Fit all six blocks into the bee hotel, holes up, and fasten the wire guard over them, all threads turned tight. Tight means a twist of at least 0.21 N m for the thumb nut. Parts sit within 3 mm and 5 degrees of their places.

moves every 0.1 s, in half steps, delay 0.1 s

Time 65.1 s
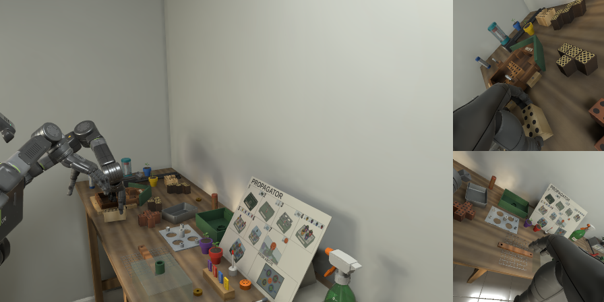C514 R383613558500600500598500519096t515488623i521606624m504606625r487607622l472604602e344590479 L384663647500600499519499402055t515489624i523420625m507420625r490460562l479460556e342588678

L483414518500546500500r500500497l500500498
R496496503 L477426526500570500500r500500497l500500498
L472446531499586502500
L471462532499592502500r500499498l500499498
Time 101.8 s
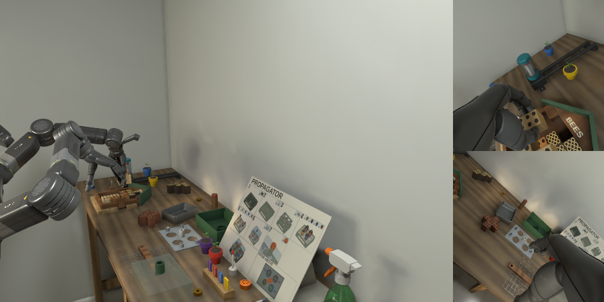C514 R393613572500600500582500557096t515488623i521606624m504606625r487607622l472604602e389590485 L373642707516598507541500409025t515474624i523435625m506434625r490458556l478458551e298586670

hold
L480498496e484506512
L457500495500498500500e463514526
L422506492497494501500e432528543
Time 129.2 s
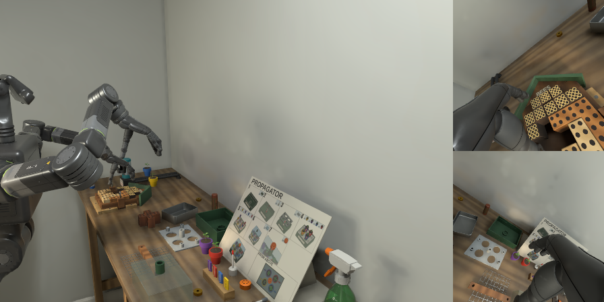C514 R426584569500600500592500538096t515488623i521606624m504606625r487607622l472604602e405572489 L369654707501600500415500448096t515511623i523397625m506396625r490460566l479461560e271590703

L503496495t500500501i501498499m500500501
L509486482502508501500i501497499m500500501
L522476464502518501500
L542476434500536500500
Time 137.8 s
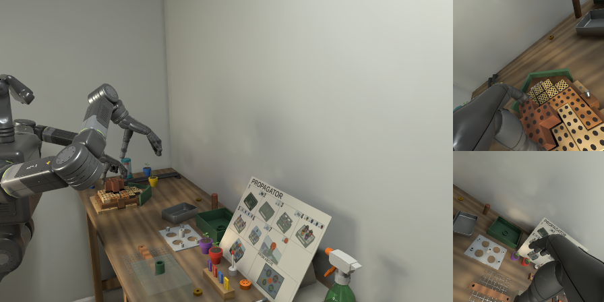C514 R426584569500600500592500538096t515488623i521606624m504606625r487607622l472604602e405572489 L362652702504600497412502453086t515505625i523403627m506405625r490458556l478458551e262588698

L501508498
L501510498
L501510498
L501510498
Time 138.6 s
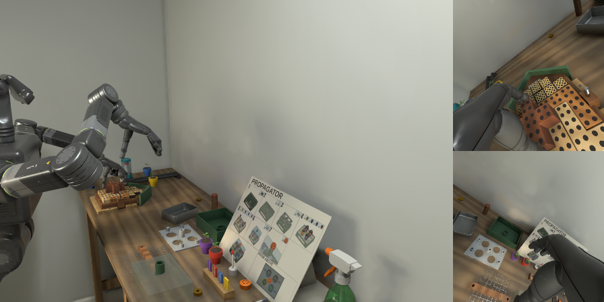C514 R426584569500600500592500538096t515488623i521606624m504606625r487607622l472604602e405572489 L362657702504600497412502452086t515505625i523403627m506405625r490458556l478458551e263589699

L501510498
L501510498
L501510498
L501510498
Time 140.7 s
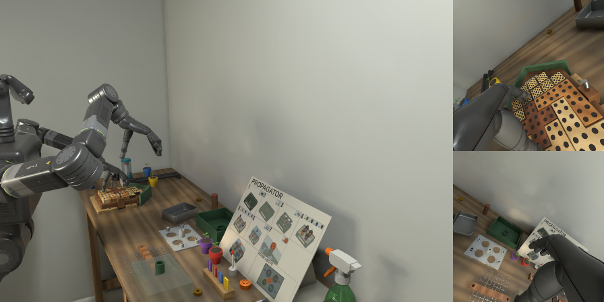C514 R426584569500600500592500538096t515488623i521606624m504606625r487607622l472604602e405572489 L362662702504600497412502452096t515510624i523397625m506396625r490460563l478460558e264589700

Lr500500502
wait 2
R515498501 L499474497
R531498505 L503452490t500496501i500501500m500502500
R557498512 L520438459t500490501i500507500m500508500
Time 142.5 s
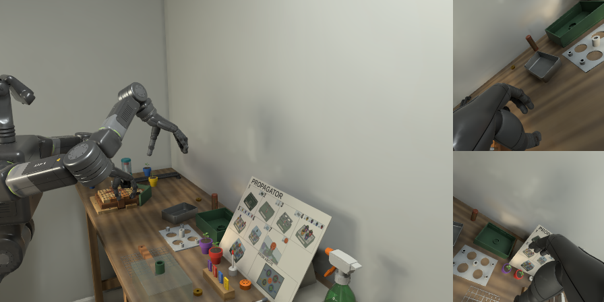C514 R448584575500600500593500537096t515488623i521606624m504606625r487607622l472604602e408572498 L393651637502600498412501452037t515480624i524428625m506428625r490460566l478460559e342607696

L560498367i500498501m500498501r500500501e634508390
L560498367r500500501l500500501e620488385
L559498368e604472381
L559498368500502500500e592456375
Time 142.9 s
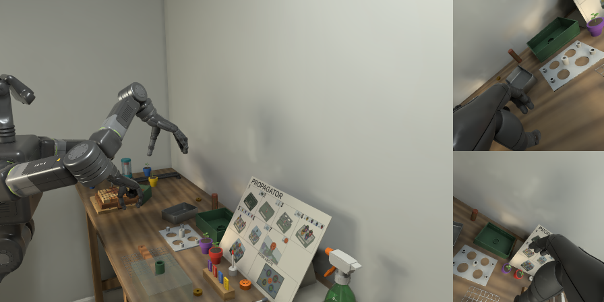C514 R448584575500600500593500537096t515488623i521606624m504606625r487607622l472604602e408572497 L404651615501600499412500453038t515479625i524426626m506427626r490460566l479461560e362607680

L558498370e575468372
L559496373502500501500e561482369
L559498373e547500366
L559502373e534504364
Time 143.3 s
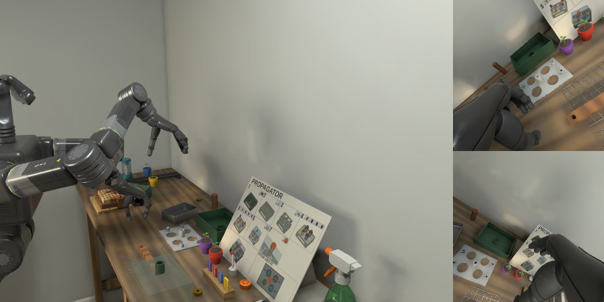C514 R448584574500600500593500537096t515488623i521606624m504606625r487607622l472604602e408572498 L417651586500600500412500453038t515480625i524426626m506427626r490460566l479461560e379601648

L556510374e523506365
L550526390e510522380
L539540414e500532402
L524548447
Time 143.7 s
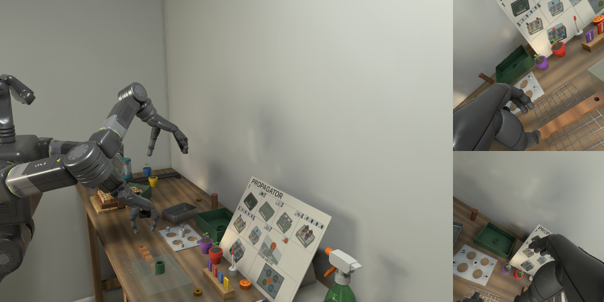C514 R448584574500600500593500537096t515488623i521606624m504606625r487607622l472604602e408572498 L427653565499600500412500453038t515480625i524426626m506427626r490460566l479461560e382602629

L511542476
R496496503 L502526496
hold
L499500502500502500500
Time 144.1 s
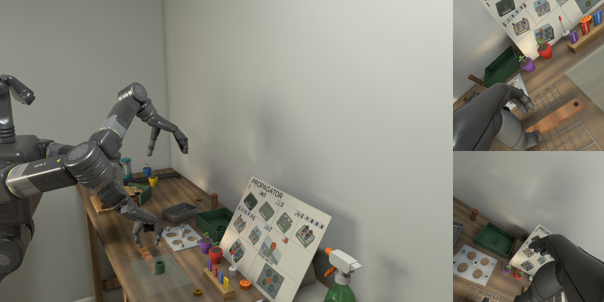C514 R448584574500600500593500537096t515488623i521606624m504606625r487607622l472604602e408572498 L431661558500600500412500453038t515480625i524426626m506427626r490460566l479461560e381607621

L497498501
hold
hold
hold
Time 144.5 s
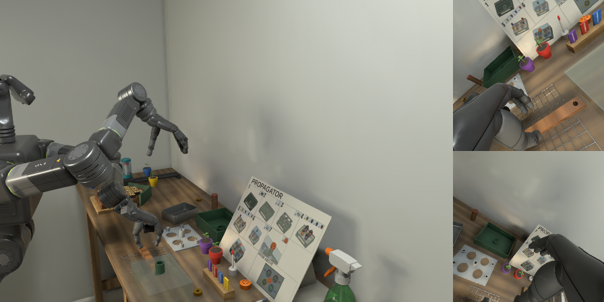C514 R448584574500600500593500537096t515488623i521606624m504606625r487607622l472604602e408572498 L431662558500600500411500454038t515480625i524426626m506427626r490460566l479461560e381607621

hold
R495498504 L495498504
L494498506
hold
hold
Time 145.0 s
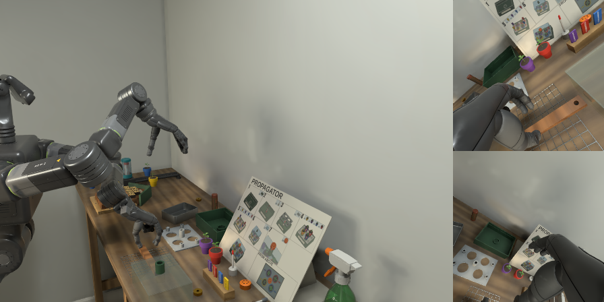C514 R448584575500600500593500537096t515488623i521606624m504606625r487607622l472604602e408572498 L430662559500600500411500454038t515480625i524426626m506427626r490460566l479461560e381607622

hold
L498510499
L498524499
L498538499e493532492
L500544500e490544493
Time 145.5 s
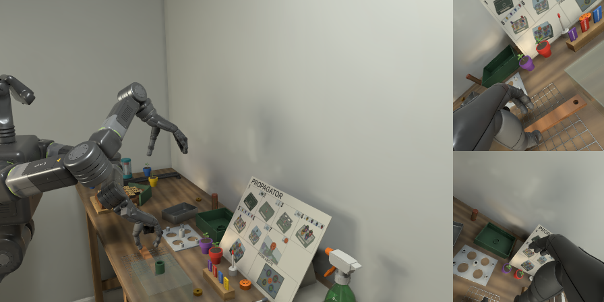C514 R448584575500600500593500537096t515488623i521606624m504606625r487607622l472604602e408572498 L430665558499600500411500454038t515480625i524426626m506427626r490460566l479461560e381610621

L500544500e489544492
L499540502t500496500i500504500m500504500e489540494
L497530501499500497500t500494500i500507500m500506500
L496520503t500494500m500506500
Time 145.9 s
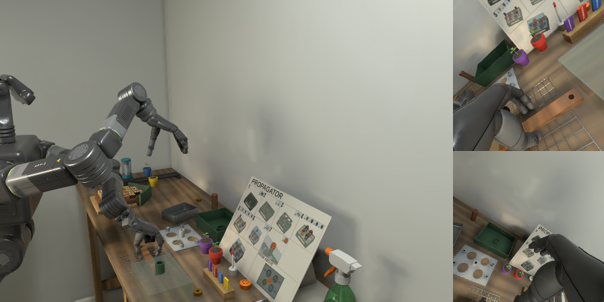C514 R448584575500600500593500537096t515488623i521606624m504606625r487607622l472604602e408572498 L431673558500600500411500454034t515478625i524429626m506429626r490460566l479461560e379618620

L498508504t500495500i500507500m500506500
Lt500495500i500507500m500506500
Lt500494500i500504500m500506500
L497504501t500494499i500501499m500500499
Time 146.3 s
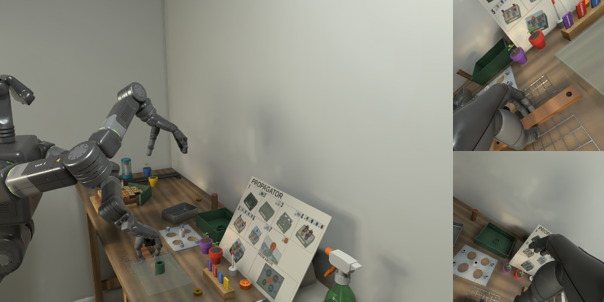C514 R448584575500600500593500537096t515488623i521606624m504606625r487607622l472604602e408572498 L431675558501600500412501453022t515473625i524436626m506435626r490460566l479461560e379618620

Lt500497499i499504499m500502499
Lt501493498i499507498m500505498r500500498l500500499
Lt501489497i499510498m500508498r500500497l501500497
Lt502488497r500500497
Lr500500497l501499497
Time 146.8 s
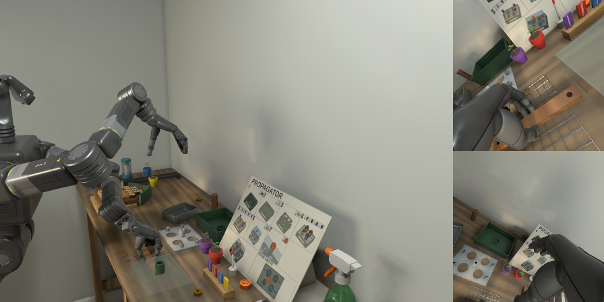C514 R448584575500600500593500537096t515488623i521606624m504606625r487607622l472604602e408572498 L431675558501600500412501453020t515472624i524437626m506437626r490460564l479461558e379619620

L495490502r500500497
L495468502r500500497l500500498
L497432501r500500497l500500498
R496496503 L499396502
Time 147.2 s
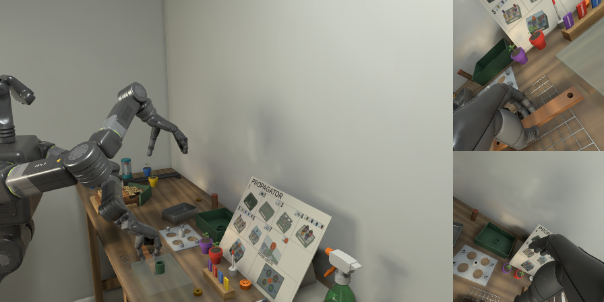C514 R448584574500600500593500537096t515488623i521606624m504606625r487607622l472604602e408572498 L431673558500600500412500453019t515472625i524438626m507437626r490460561l479460555e379618620

L494376511r500499497l500499498e518424514
L484376530e518400535
L470404561e512406566
L453446595r500499499l500499498e500444602
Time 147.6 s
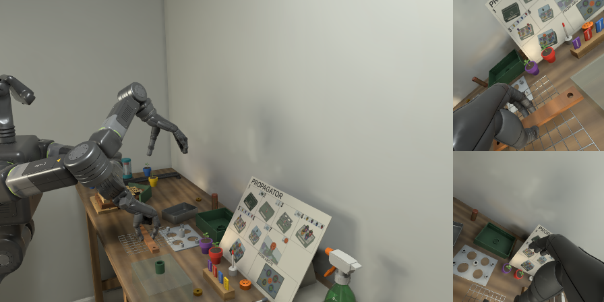C514 R448584574500600500593500537096t515488623i521606624m504606625r487607622l472604602e408572498 L430652560501600500411501454019t515472625i524438626m507437626r490459558l479459553e382605624

L443480619e488460623
L437494630e477470628
L435498633r499499499e465480629
L435500631e453494629
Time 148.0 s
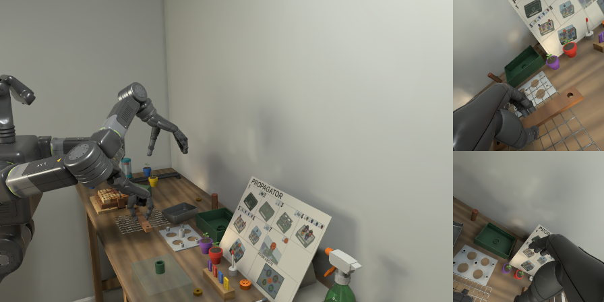C514 R448584575500600500593500537096t515488623i521606624m504606625r487607622l472604602e408572498 L421645580501600500411501454019t515472625i524438626m507437626r490459557l478458551e380595646

L435500631e442498625
L436498629e430500622
L436498629e417498621
L436500629e403500618
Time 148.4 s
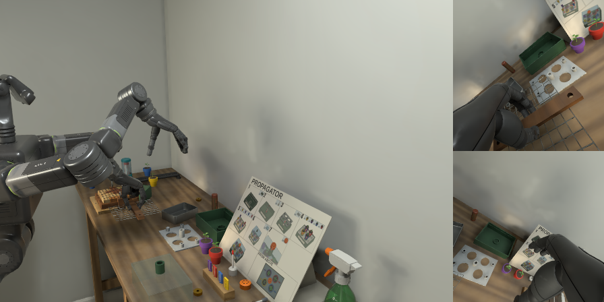C514 R448583575500600500593500537096t515488623i521606624m504606625r487607622l472604602e408572498 L407645608501600500411501453019t515472625i524438626m507437626r490458556l478458551e366594677

L436500629e387498614
L436498627e371500606
L436498627e357498594
L437498625e339508584
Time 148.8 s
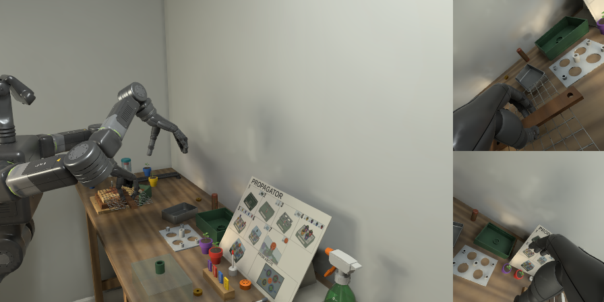C514 R448583575500600500593500537096t515488623i521606624m504606625r487607622l472604602e408572498 L395645633501600500411501454019t515472625i524438626m507437626r490458556l478458551e341593698

L437498625
L438494628501498503500
L436498627
L437496625
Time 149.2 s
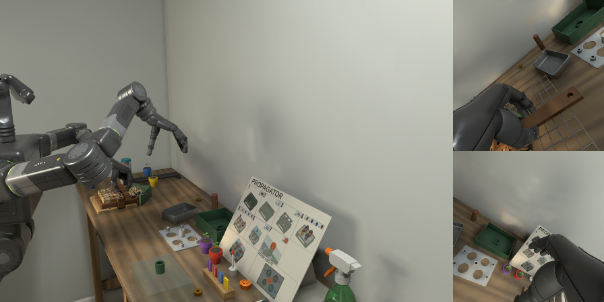C514 R448584575500600500593500537096t515488623i521606624m504606625r487607622l472604602e408572498 L385645655501600500411500453019t515472625i524438626m507437626r490458556l478458551e316594707

L438496624
L440496624
L442502616e361498467
L448510606501500498500e389504466
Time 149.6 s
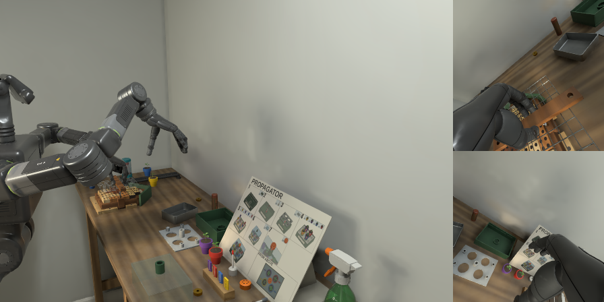C514 R448584575500600500593500537096t515488623i521606624m504606625r487607622l472604602e408572498 L373644679500600500412500453019t515472625i524438626m507437626r490458556l478458551e282594706

L461522577
L479528543
L492528516
L499516502
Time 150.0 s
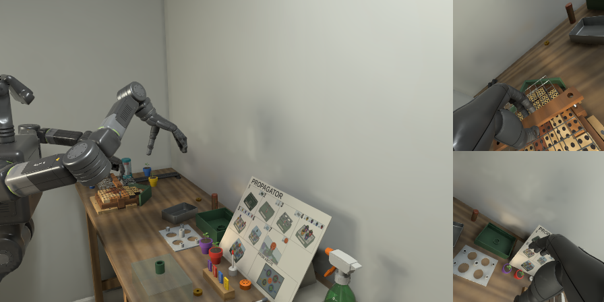C514 R447583575500600500593500537096t515488623i521606624m504606625r487607622l472604602e408572498 L365649696501600500412501453019t515472625i524438626m507437626r490458556l478458551e266594701

hold
hold
hold
hold
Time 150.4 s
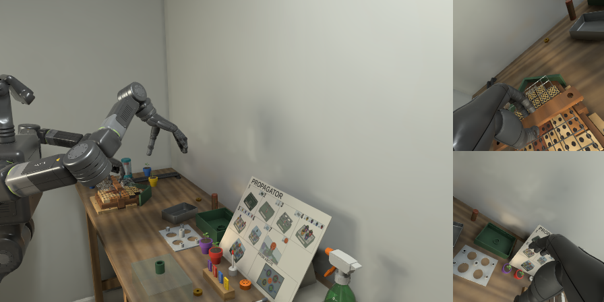C514 R448584575500600500593500537096t515488623i521606624m504606625r487607622l472604602e408572498 L365651696501600500412501453019t515472625i524438626m507437626r490458556l478458551e266594701

hold
hold
L503496495
hold
L501498494
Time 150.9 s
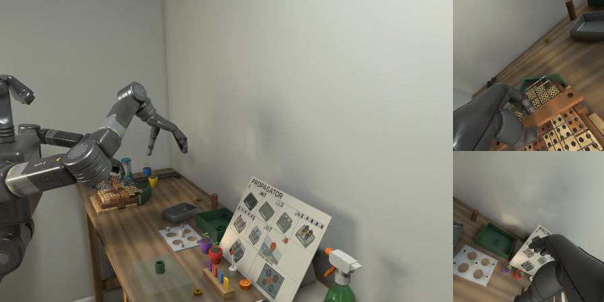C514 R448583575500600500593500537096t515488623i521606624m504606625r487607622l472604602e408572498 L365651696500600500412501453019t515472625i524438626m507437626r490458556l478458551e266594701

hold
L499498497
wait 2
L503498499
L503502499
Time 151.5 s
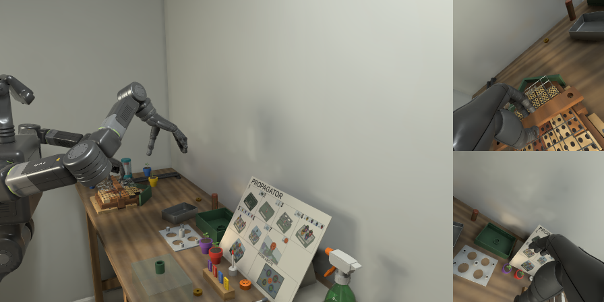C514 R448583575500600500593500537096t515488623i521606624m504606625r487607622l472604602e408572498 L365651695501600500412501453019t515472625i524438626m507437626r490458556l478458551e266594701

L503506499
L500510500
L500510500
L501510498
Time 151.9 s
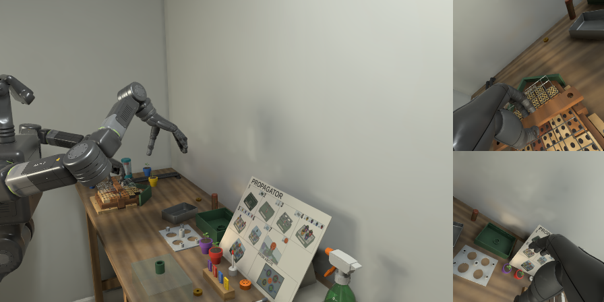C514 R448584575500600500593500537096t515488623i521606624m504606625r487607622l472604602e408572498 L365652696500600500412500453019t515472625i524438626m507437626r490458556l478458551e267594701

L500508496
L499508497
L499510497
L500510500t503487497r500499499
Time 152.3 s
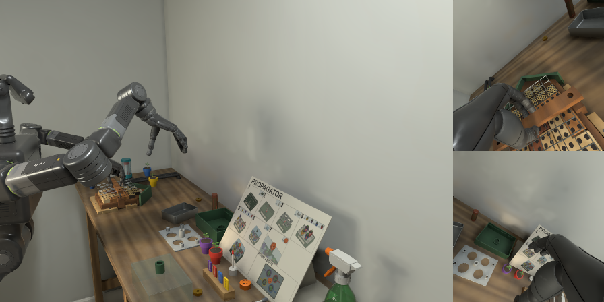C514 R448583575500600500593500537096t515488623i521606624m504606625r487607622l472604602e408572498 L365655696500600500412501453019t515472625i524438626m507437626r490458556l478458551e267594701

L501510498
L501508498
L500510496
L499510497
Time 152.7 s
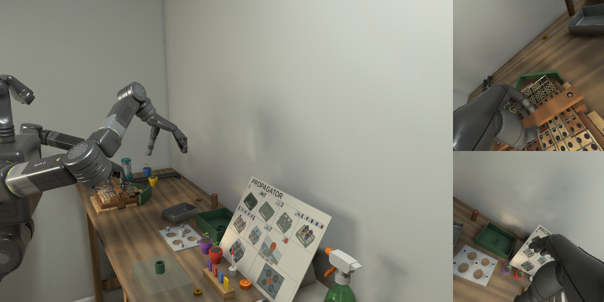C514 R448584575500600500593500537096t515488623i521606624m504606625r487607622l472604602e408572498 L365657696501600500412501453019t516472625i524438626m507437626r490457556l478458551e268594702

L499510497
L499498497
hold
L501498498
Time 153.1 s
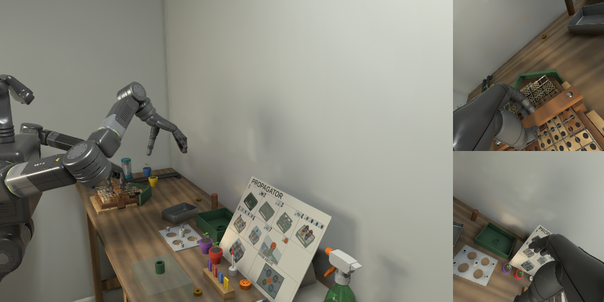C514 R448583575500600500593500537096t515488623i521606624m504606625r487607622l472604602e408572498 L365658695501600500412501453019t516472625i524438626m507438626r490457556l478458551e268594702

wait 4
L500498500
L502498501503502499500
L502502501t501487497i499507498
L501506498
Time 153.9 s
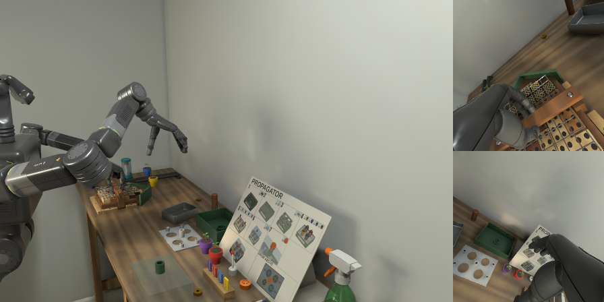C514 R448583575500600500593500537096t515488623i521606624m504606625r487607622l472604602e408572498 L365658696501600501411501454019t516472625i524438626m507438626r490457556l478458551e268594702

L501508498
L501510498
L501510498
L501498498
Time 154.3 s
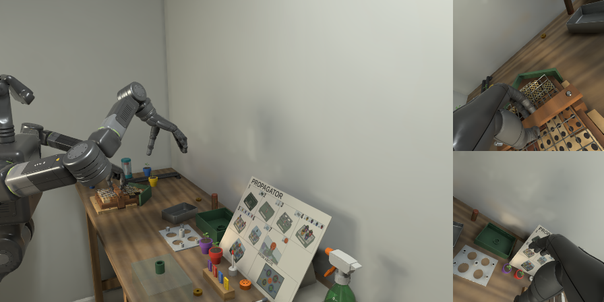C514 R447583575500600500593500537096t515488623i521606624m504606625r487607622l472604602e408572498 L366659696501600501411502454019t516473625i524438626m507438626r490457556l478458551e268594702

hold
hold
hold
hold
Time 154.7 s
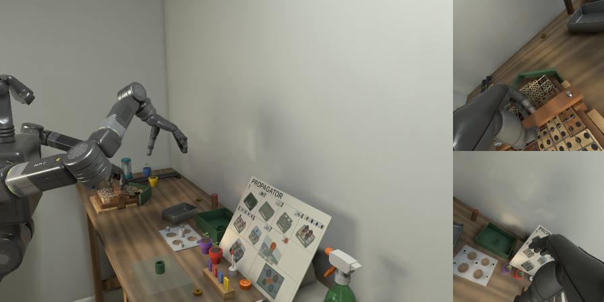C514 R448583575500600500593500537096t515488623i521606624m504606625r487607622l472604602e408572498 L366659696501600501411501454019t516473625i525438626m507438626r490457556l478458551e268594702

hold
L499496497
L499492497502500501500
L499486497504500502500
L501482498505500503500
L502482496505500503500
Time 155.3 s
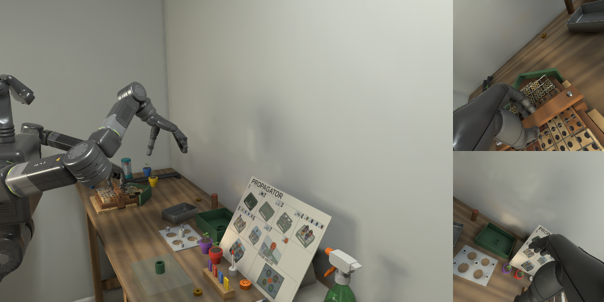C514 R448583575500600500593500537096t515488623i521606624m504606625r487607622l472604602e408572498 L365658696500600503411501454019t516473625i525438626m507438626r490457556l478458551e268594702

hold
hold
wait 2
L499498497502500501500
L499500497
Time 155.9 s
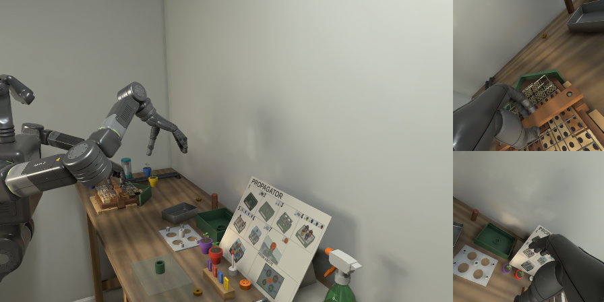C514 R448584575500600500593500537096t515488623i521606624m504606625r487607622l472604602e408572498 L366656696499600504411501454019t516473625i525438626m507438626r490457556l478458551e269594702

L499504497
L501506498
L501508498
L501508498
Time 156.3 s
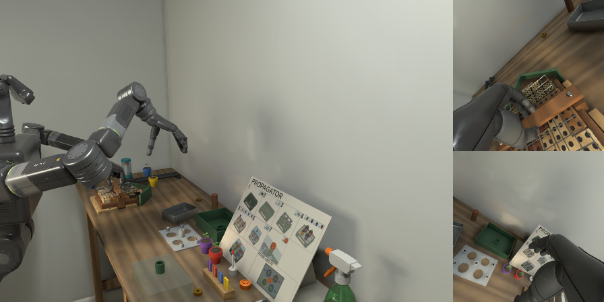C514 R448584575500600500593500537096t515488623i521606624m504606625r487607622l472604602e408572498 L365657696499600505411501454019t516473625i525438626m507438626r490457556l478458551e269594702

L499510497t501486496i498506498m499504498
L499510497
L500512500
L501498498
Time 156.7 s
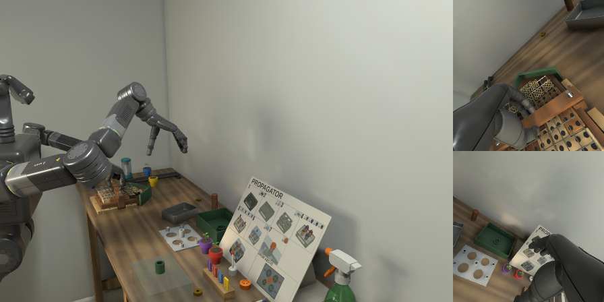C514 R448583575500600500593500537096t515488623i521606624m504606625r487607622l472604602e408572498 L366659696499600505411501454019t515472625i524438626m506438625r490457556l478458551e270594702

L500498500
hold
hold
hold
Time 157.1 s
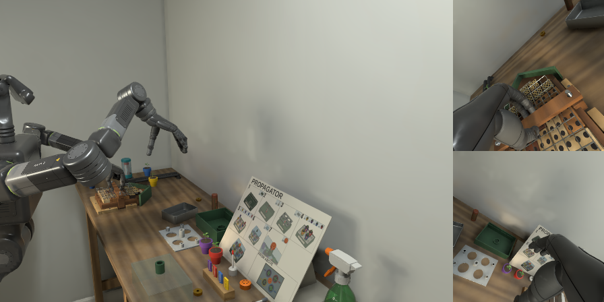C514 R448584575500600500593500537096t515488623i521606624m504606625r487607622l472604602e408572498 L365660696498600505411501454019t515472624i524438626m506438625r490457556l478458551e270594703

hold
L500486500499500497500
L500478500496502495500
L500480500
L500488500
